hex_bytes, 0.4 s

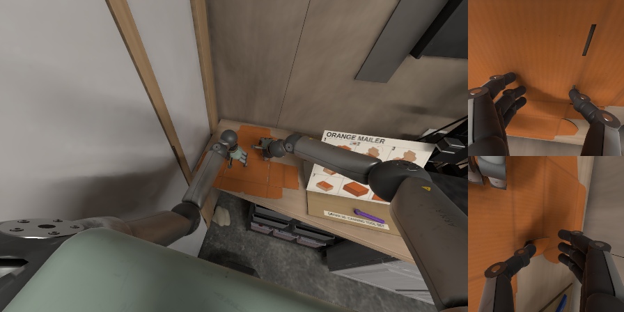R 167 642 591, -7 74 66, 4 -66 75, 35, tips 0 -25 144, 23 28 146, 0 28 146, -23 28 146. L 11 694 554, 14 96 25, -96 7 28, 71, tips 0 48 144, 23 -55 145, 0 -41 146, -23 -41 146. Base. Camera 716, 0 77 64, 100 0 0

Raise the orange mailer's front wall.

7F07B86687E772387AAFE80077982280082880E80082380B80082380B8057FE7F98008008008FE8008518068007D97FA8007D98018007D9801800800800
